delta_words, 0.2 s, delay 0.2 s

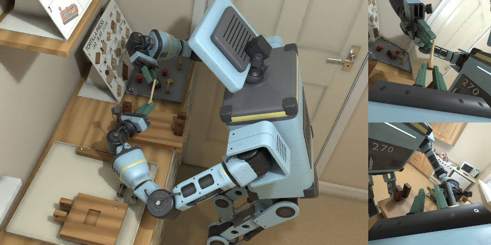R -7 1151 1367, 39 17 -91, -68 -61 -41, 25. L -13 1207 1285, 52 -13 84, 72 -45 -52, 17. Base. Camera 1380, 7 71 70, 99 -10 0

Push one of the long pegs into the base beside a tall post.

R left 6 up 3 away 82 tipaway 7 cw 3 tipright 6 L right 14 down 14 near 26 tipnear 5 ccw 3 tipleft 6 close 17 B500500500
